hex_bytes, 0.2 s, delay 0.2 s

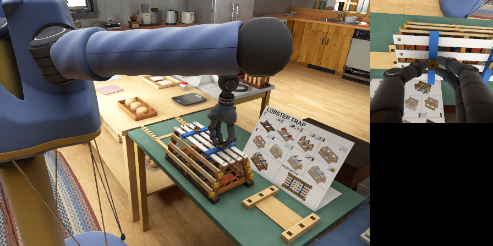R 159 594 1000, -2 100 3, -54 -3 84, 18, tips 0 -20 176, 15 20 177, -15 20 178. Camera 1575, 1 45 89, 100 -1 0

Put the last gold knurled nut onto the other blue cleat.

8128048007F97E9C7EFB3800800800800800800800800800
